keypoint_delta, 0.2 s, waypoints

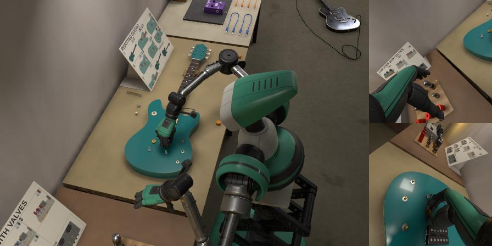R -111 1342 1107, 0 100 2, -55 2 -83, 11, tips 14 34 124, 24 59 124, 6 60 124, -10 40 59, -21 40 53. L -130 1142 667, 0 100 0, 93 0 -36, 96, tips 15 12 123, 21 -106 124, 4 -106 125, -13 -107 122, -28 -104 102. Base. Camera 1400, -2 74 68, 100 3 0

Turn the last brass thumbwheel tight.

R499501501499501486500500514t502508498i499499500m500497499r500501498l500501499 L499500500 B500500500
